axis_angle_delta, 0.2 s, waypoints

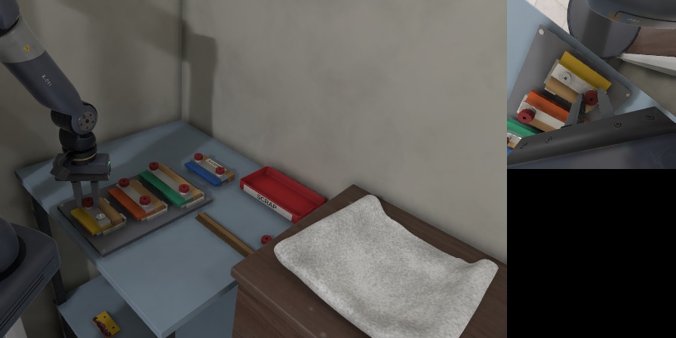R 296 -90 54, 1 0 -100, -33 94 0, 24. Camera -380 -543 652, 84 9 -53, 17 -98 10

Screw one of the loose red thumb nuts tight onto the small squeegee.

position: -0.1 0.1 0.0; rotation: 0.23 0.41 -0.88 0.6; gripper: 0.0
